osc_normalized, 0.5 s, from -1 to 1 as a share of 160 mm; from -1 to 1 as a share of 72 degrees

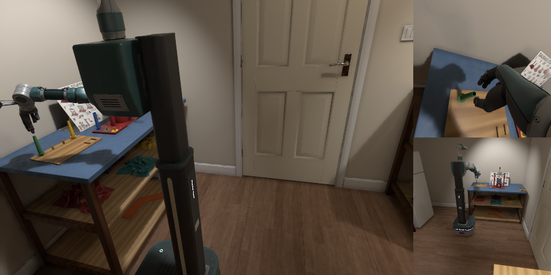R 740 -123 917, 0 0 -100, 87 -49 0, 32, tips 16 23 125, 24 70 126, 7 70 126, -10 40 66, -22 39 60. Base. Camera -455 698 1349, 29 -86 -43, -96 -29 -7

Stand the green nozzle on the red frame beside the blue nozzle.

[0.005, 0.004, -0.237, 0.002, -0.007, 0.000, 0.34, 0.000, 0.000, 0.000, 0.000, 0.000, 0.000, 0.000, 0.000, 0.000, 0.000, 0.000, 0.000, 0.000, 0.000, 0.000, 0.000, 0.000, 0.000]
